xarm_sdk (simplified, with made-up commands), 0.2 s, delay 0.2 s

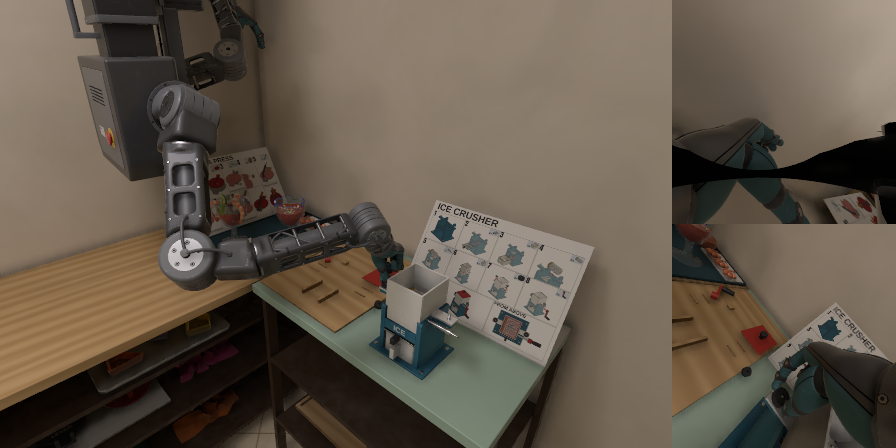R 351 -561 1017, 5 -11 -99, 92 39 1, 0, tips 1 36 125, 29 58 125, 7 44 70, -10 41 62. L 532 393 1544, 0 0 -100, -100 0 0, 96, tips 15 12 123, 21 -106 124, 4 -106 125, -13 -107 122. Base. Camera -262 -1113 1551, 57 70 -42, 77 -63 0
right.set_servo_cartesian([351.4, -560.7, 1017.2, 179.7, 7.0, 113.0])
right.set_gripper_position(1)
right.move_thumb(1.3, 35.6, 124.8)
right.move_index(29.0, 57.8, 124.6)
right.move_middle(6.7, 43.8, 69.8)
right.move_ring(-10.0, 41.2, 61.7)
left.set_servo_cartesian([531.8, 392.8, 1543.5, 180.0, 0.0, -90.0])
left.set_gripper_position(850)
left.move_thumb(15.0, 12.0, 123.1)
left.move_index(21.1, -105.6, 124.2)
left.move_middle(4.0, -106.2, 125.3)
left.move_ring(-12.6, -106.9, 121.5)
base.move(0.0, 0.0, 0.0)

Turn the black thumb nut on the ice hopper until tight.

right.set_servo_cartesian([351.6, -560.2, 1017.1, 179.7, 7.0, 113.0])
right.set_gripper_position(0)
right.move_thumb(14.4, 40.7, 122.7)
right.move_index(21.3, 52.4, 121.9)
right.move_middle(6.6, 43.8, 69.5)
right.move_ring(-10.0, 41.2, 61.5)
left.set_servo_cartesian([531.9, 393.0, 1543.7, 180.0, 0.0, -90.0])
base.move(-0.2, 0.0, 0.0)
